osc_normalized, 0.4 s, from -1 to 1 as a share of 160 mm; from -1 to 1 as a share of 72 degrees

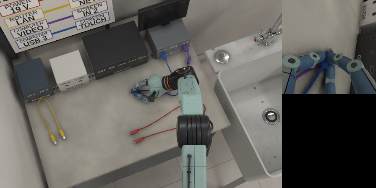R 591 -129 18, 42 68 -60, 89 -20 40, 9, tips 0 -16 146, 4 2 147, -14 11 146. Base. Camera 83 145 1454, 31 -18 -93, -48 -88 1

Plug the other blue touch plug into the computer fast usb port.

[-0.002, 0.004, 0.029, 0.000, 0.000, 0.000, 1.00, 0.000, 0.057, -0.030, -0.066, -0.040, -0.050, 0.073, -0.048, -0.044, 0.000, 0.000, 0.000]
